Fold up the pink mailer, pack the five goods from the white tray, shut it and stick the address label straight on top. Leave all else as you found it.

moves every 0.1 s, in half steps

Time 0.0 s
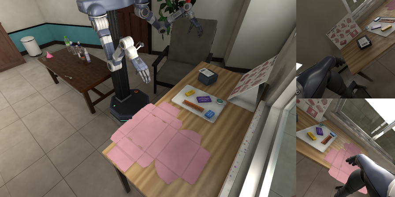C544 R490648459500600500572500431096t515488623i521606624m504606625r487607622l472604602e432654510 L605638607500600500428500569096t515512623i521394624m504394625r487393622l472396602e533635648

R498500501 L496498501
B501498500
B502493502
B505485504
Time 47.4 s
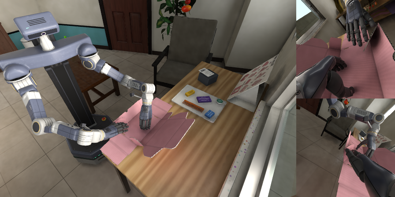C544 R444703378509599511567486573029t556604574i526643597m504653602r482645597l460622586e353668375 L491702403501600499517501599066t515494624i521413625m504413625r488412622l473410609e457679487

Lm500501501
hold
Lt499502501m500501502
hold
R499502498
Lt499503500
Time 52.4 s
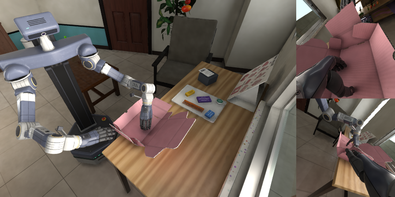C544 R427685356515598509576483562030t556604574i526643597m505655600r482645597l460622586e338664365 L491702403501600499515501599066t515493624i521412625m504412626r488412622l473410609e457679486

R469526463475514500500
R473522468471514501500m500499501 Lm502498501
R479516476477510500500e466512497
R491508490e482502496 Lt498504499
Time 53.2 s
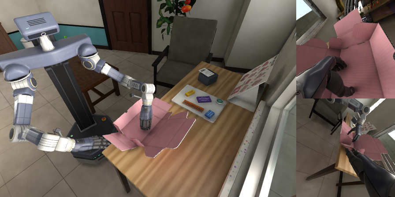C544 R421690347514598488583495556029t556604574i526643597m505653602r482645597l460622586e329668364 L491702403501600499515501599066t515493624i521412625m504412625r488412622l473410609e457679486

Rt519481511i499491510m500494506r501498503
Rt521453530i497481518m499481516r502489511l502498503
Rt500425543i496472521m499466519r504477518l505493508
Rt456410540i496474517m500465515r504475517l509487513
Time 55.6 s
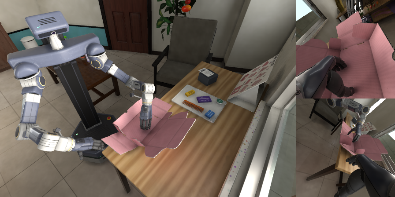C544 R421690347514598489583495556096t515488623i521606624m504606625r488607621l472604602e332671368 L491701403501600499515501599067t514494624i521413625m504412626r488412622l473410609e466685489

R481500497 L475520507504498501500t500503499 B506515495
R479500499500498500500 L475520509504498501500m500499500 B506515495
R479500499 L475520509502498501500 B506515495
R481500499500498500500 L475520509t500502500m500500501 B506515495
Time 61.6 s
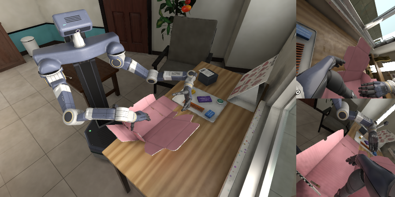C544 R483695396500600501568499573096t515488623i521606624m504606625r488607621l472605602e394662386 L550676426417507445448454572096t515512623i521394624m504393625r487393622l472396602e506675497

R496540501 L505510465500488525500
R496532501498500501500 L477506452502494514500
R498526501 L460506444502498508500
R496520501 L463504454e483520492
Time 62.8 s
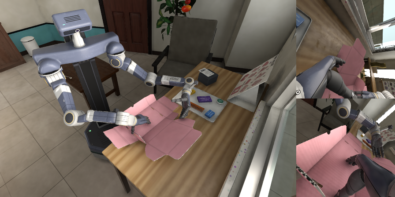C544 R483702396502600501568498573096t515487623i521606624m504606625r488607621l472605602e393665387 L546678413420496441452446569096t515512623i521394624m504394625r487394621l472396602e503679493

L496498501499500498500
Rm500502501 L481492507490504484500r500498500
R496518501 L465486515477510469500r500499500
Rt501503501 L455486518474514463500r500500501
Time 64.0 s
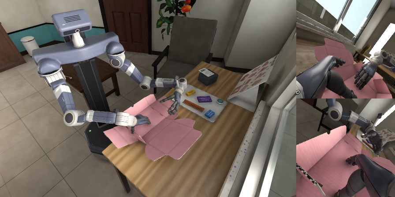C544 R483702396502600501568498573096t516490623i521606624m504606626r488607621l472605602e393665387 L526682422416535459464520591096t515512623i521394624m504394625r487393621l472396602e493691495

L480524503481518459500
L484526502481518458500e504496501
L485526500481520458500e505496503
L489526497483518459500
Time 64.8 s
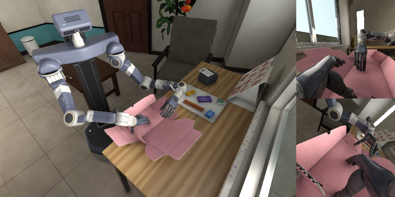C544 R483702396502600501568497573096t516490622i521606624m504606625r488607621l472605602e393666387 L522694421433566465503549587096t515512623i521394624m504394625r487393621l472396602e493691494

Rt500502501 L497522497
L495520497
Lt496502499
Lt495503499
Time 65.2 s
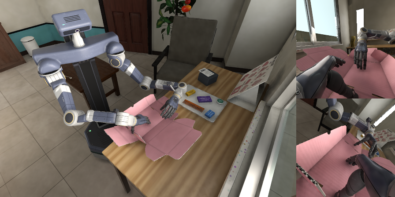C544 R483702396502600501568498573096t515490623i521606624m504606625r488607621l472605602e393666387 L522696421434567466504548588096t519510624i521394624m504394625r487393621l472396602e494690494

Lt494503499
Lt493503499
Lt492504498
Rm500503501 Lt491504498
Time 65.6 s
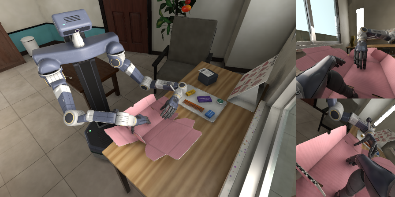C544 R483702396502600501568498573096t515491623i521606624m504606625r488607621l472605602e393666387 L522696421434567467504547588096t519510624i521394624m504394625r487393621l472396602e494690494

hold
Lt490504498
Rt501501500 L494516500t490504498
Lt489505497
hold
Lt488505497
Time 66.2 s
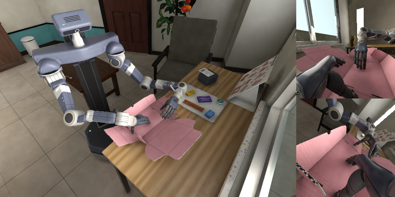C544 R483702396502600501568497573096t515491623i521606624m504607625r488607621l472605602e393666387 L522695421433567467504547588096t518511623i521394624m504394625r487393621l472396602e494690494

Rt501502501 Lt488505497
Lt487505497
hold
Rt501501500
R499518502499500504500 Lt486506496
hold
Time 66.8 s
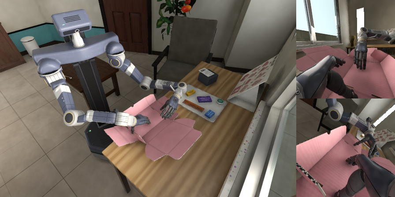C544 R483702396502600501568497573096t515491623i521606624m504606626r488607621l472605602e393666387 L522695421433567467504547588096t517511623i521394624m504394625r487393621l472396602e494690494

Rm499503500
Lt486506496
Lt485506496
hold
Rt502502501
Rm500503500 Lt485507495
Lt484507495
Rt502501500
hold
Lt484507495
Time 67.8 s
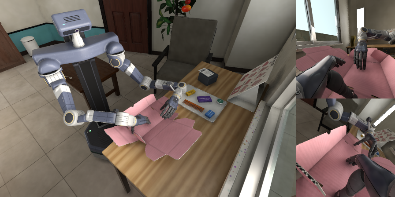C544 R483702396502600501568498573096t515491623i521606624m504607625r488607621l472605602e393665387 L522695421433567467503547588096t516512623i521394624m504394625r487393621l472396602e493690494

hold
Rt502502501m500502500 Lt483507495
hold
Lt483507494
Rt502501500
hold
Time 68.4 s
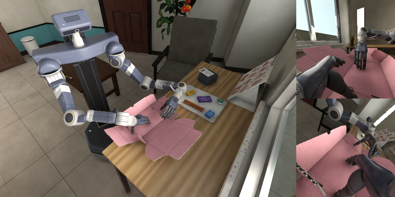C544 R483702396502600501568498573096t515491623i521606624m504607625r488607621l472605602e393665387 L522695421433567467503546588096t516512623i521394624m504394625r487393621l472396602e493690494

Lt482508494
Lt480507494
hold
Lt482507494
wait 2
Lt483508494
hold
Lt484508494
Rm499502501
hold
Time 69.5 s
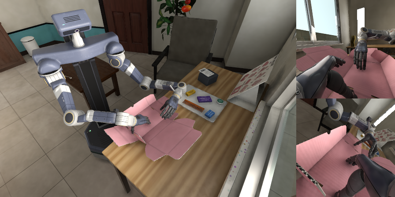C544 R483702396502600501568498573096t515491623i521606624m504607625r488607621l472605602e393665387 L521695421433567467503546589096t516512623i521394624m504394625r487393621l472396602e493690494

Lt485509494
hold
Rm500501501 Lt486509494
hold
Lt487509494
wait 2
Lt488510495
hold
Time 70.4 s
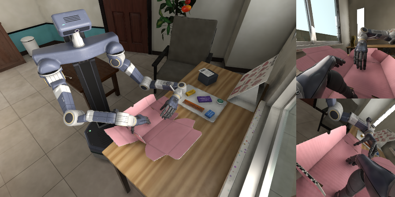C544 R483702396502600501568497573096t515491623i521606624m504606626r488607621l472605602e393666387 L522695421433567467503547588096t517512623i521394624m504394625r487393621l472396602e493690494

Lt489510495
Rt502501500
Rm499502500 Lt488510495
Lt487510495
hold
Lt486509495
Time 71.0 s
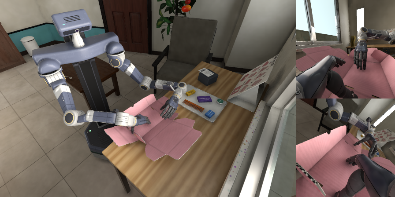C544 R483702396502600501568497573096t515490622i521606624m504607625r488607621l472605602e393666387 L522695421433567467504547588096t517512623i521394624m504394625r487393621l472396602e494690494

hold
hold
Lt486509495
Lt485508495
hold
hold
Lt485508495
Lt484507495
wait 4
Lt484507495
hold
Rm500501500 Lt483507494
hold
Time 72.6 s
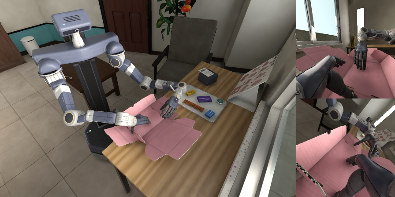C544 R483702396502600501568498573096t515490622i521606624m504607625r488607621l472605602e393666387 L522695421433567467503546588096t516512623i521394624m504394625r487393621l472396602e493690494

Rm500501501
hold
hold
hold
Lt485508495
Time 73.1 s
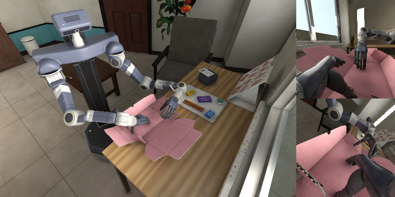C544 R483702396502600501568497573096t515491622i521606624m504607625r488607621l472605602e393666387 L521695421433567467503546589096t516512623i521394624m504394625r487393621l472396602e493690494

Lt486508495
hold
Lt487508495
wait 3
Lt487508495
hold
hold
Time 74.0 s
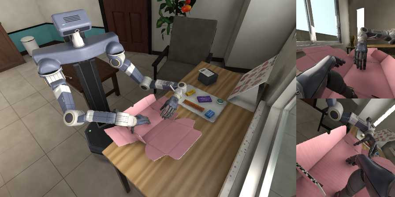C544 R483702396502600501568497573096t516490622i521606624m504607625r488607621l472605602e393666387 L522695421433567467503547588096t517512623i521394624m504394625r487393621l472396602e493690494

Lt488509495
hold
hold
hold
Rm499500500 Lt488509495
hold
hold
Rm500500501
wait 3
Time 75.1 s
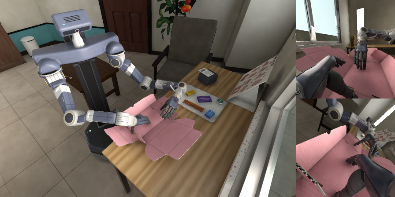C544 R483702396502600501568498573096t516490622i521606624m504606625r488607621l472605602e393666387 L522695421433567467504547588096t517512623i521394624m504394625r487393621l472396602e494690494

hold
Lt489509495
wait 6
Lt489510495
hold
Rm499500502
hold
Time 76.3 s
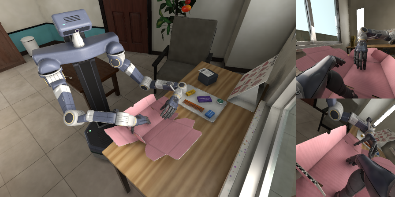C544 R483702396502600501568497573096t516490622i521606624m504606625r488607621l472605602e393666387 L522695421434567467504547588096t518512623i521394624m504394625r487393621l472396602e494690494

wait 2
Lt488509495
hold
Rm499501500
Lt488509495
hold
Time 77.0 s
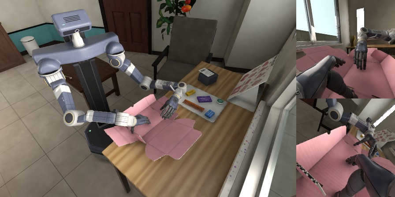C544 R483702396503600502568497573096t516490622i521606624m504606626r488607621l472605602e393666387 L522695421433567467504547588096t517512623i521394624m504394625r487393621l472396602e494690494

hold
hold
hold
Rt503501500m500501500
Lt488508495
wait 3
Lt488509495
Rm499500501
Lt489509495
hold
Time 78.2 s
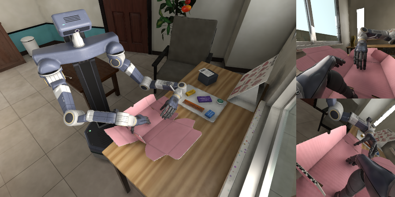C544 R483702396502600501568498573096t516490622i521606624m504607625r488607621l472605602e393665387 L522695421433567467503547588096t517512623i521394624m504394625r487393621l472396602e493690494

Lt489510494
Rm499500502 Lt490510494
hold
Lt490510495
Lt491509495
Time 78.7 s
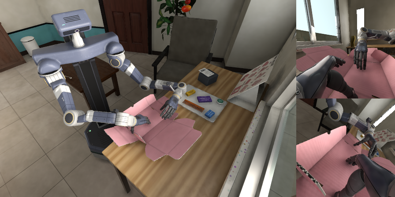C544 R483702396503600502568497573096t516490622i521606624m504606626r488607621l472605602e393666387 L522695420433567467503547588096t518512623i521394624m504394625r487393621l472396602e493690494

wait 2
Lt492509495
Rm499500500
Lt492508496
Lt493508496
Lt493507496
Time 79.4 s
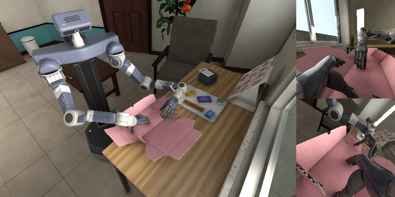C544 R483702396502600501568497573096t516490622i521606624m504606625r488607621l472605602e393666387 L522696421433567467503547588096t518512623i521394624m504394625r487393621l472396602e493690494

hold
Lt493507496
Lt493506497
hold
Rm500501501 Lt493505497
Lt493504497
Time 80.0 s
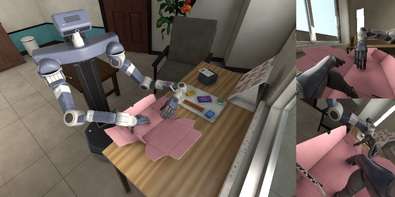C544 R483702396502600501568497574096t516490622i521606624m504606625r488607621l472605602e393666387 L522696421433567467504547588096t519511623i521394624m504394625r487393621l472396602e493690494

hold
Lt492505497
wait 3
Rt501501500
Rm499501500
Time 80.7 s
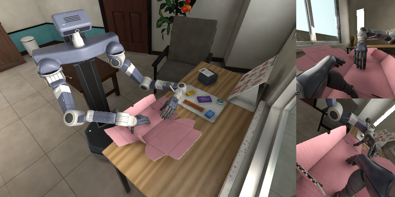C544 R483702396502600501568497573096t516490622i521606624m504606625r488607621l472605602e393666387 L521696421433567466503548588096t519510622i521394624m504394625r487393621l472396602e493691494

hold
hold
hold
hold
Rm499500501
hold
hold
Rt501502501 Lt491505498
Rm499500502
hold
hold
Rm499501501
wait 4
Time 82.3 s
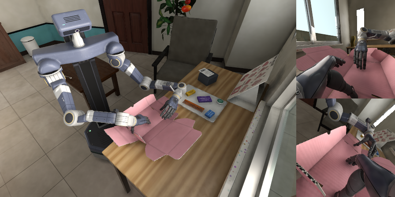C544 R483702396502600502568497573096t516490622i521606624m504606625r488607621l472605602e393666387 L521696421433567467503547588096t519510622i521394624m504394625r487393621l472396602e493690494

hold
hold
Rm499502500 Lt491505497
hold
hold
hold
hold
Lt490505498
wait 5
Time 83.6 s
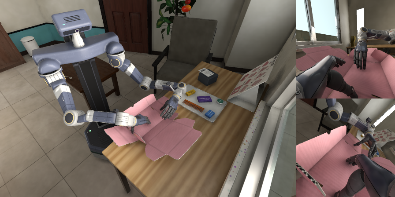C544 R483702396502600501568498573096t516490622i521606624m504606625r488607621l472605602e393666387 L522696421433567467503547588096t518510623i521394624m504394625r487393621l472396602e493690494

Rm500501500
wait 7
Rm499501501
hold
hold
hold
Rm500501501
hold
hold
Rt500501500
Rm499501501
hold
L496504501
L498480501
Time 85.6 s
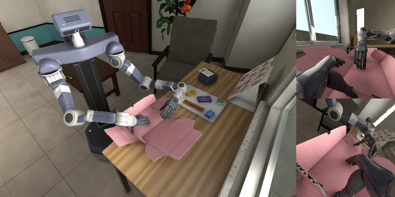C544 R483702396502600501568497573096t516490622i521606624m504606625r488607621l472605602e393666387 L521696421433567467503547588096t517511623i521394624m504394625r487393621l472396602e493691494

R496518501 L500456500497498503500
Rt500502500 L504442501499496504500t500501500
R493520498 L510446499504492509500t505499502
R490520494497498505500 L520462499511486520500t505498502
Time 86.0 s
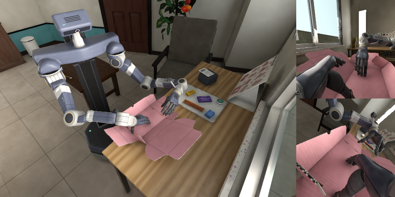C544 R483702396502600501568497573096t516491622i521606624m504607625r488607621l472605602e393666387 L523685421432565465498546589096t511514622i521394624m504394625r487393621l472396602e495689494

R489520490 L526474497517480526500t504499501
R489520489499498504500 L531478498520478530500
R486520485499498502500e495498495 L531480498520478530500
R483520484499498502500t499498500m500496501 L530480496520476530500
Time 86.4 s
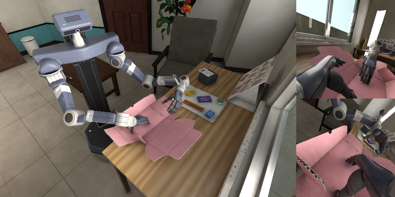C544 R482702395501600501566499575096t517495623i521606624m503611625r488607621l472605602e393665386 L529680421424554463476530592096t515513623i521394624m504394625r487393621l472396602e498686494

R483520482501498502500 L530478494522476529500e515486509
R483520482501496502500m501493502 L528478495522478527500e517484510
R483520482m501492502 L530478496520478528500
R483520482501498502500m501491502 L531480498520476530500
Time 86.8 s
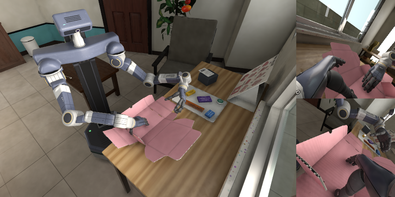C544 R480702392501600500565499576096t517496623i521606624m504611625r488607621l472605602e392664385 L536674419421543457455507589096t515513623i521394624m504394625r487393621l472396602e501683495

R483520484501496502500t498496499 L529478499520476530500
R483520482m501491501 L529480499520478530500
R483520482501498502500m501490501 L528478497520478530500
R483520482 L528478497522476527500
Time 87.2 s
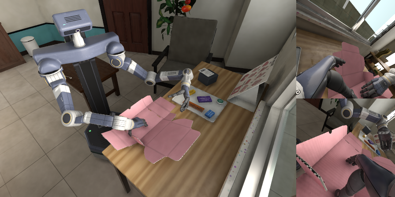C544 R479702390502600501563499577095t517496623i521606624m504608625r488607621l472605602e391664385 L543669419420531449442481579096t515513623i521394624m504394625r487393621l472396602e504679496

R483520482501498502500m501491501 L528478497522476527500
R483520482501496502500t499496500 L528478497520478530500
R483520482m500493502 L526478497520478530500
R483520484499498502500 L526478497522478529500
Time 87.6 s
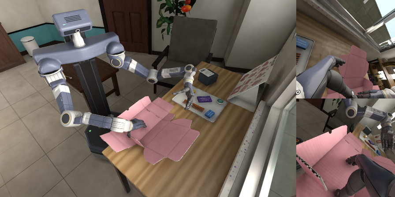C544 R477702388502600501562498579093t516497623i521606624m505605625r488607621l472605602e390664384 L550664418424523439436455563096t515513623i521394624m504394625r487393621l472396602e507673496

R485520483499498502500 L524482498519480524500
R486522485 L512490497510488514500
hold
Rm500495501
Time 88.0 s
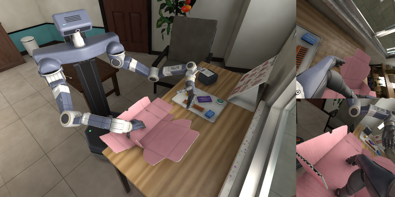C544 R476702387502600500561499579092t516498624i521606624m504605625r488607621l472605602e390664384 L553662418427519434437442552096t515513623i521394624m504394625r487393621l472396602e509670496

hold
hold
Rm499495501
Rm499496501 L497500497
hold
Rt500493499
hold
hold
Rt501493499
Rm500497501
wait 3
Rt501493499
Rm500498502
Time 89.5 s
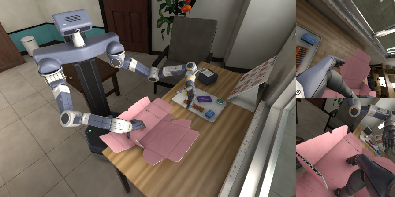C544 R476702386502600500561499580092t516499624i521606624m504606625r488607621l472605602e390664384 L553662417427520434437443552096t515513623i521394624m504394625r487393621l472396602e509670495

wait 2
R492522494t501493499m499498501
hold
Rt502493499
Rm499498500
hold
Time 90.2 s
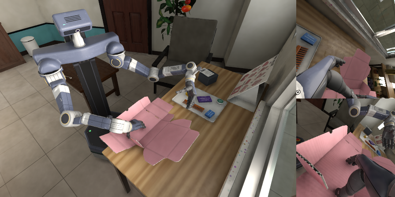C544 R476702386502600500561499580092t517499624i521606624m504606626r488607621l472605602e390664384 L553662417427520434437443552096t515513623i521394624m504394625r487393621l472396602e509670495

hold
Rt502493499m499499501
hold
hold
Rm498499501
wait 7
Rm498500500
hold
hold
hold
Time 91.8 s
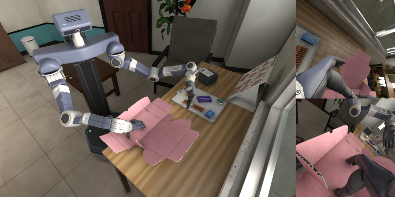C544 R476702386501600500560499580092t517499624i521606624m504606625r488607621l472605602e390663384 L553662417427520434437443552096t515513623i521394624m504394625r487393621l472396602e509670495

Rm498500501
hold
hold
hold
hold
hold
hold
hold
hold
Rm498501501
hold
hold
hold
hold
Rm498501500
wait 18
Rm498502500
hold
hold
hold
hold
hold
hold
hold
Rm498501501
hold
hold
hold
Rm498501500
hold
hold
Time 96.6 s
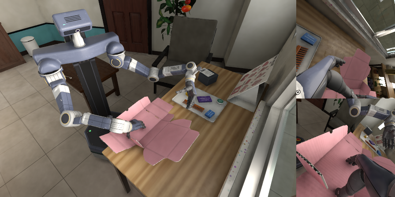C544 R476702386501600500560499580092t517499624i521606624m504607625r488607621l472605602e390663384 L553662417427520434437443552096t515513623i521394624m504394625r487393621l472396602e509670495

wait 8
Rm499500501
hold
hold
Rm499500500
hold
hold
hold
hold
hold
Rm499500501
hold
hold
hold
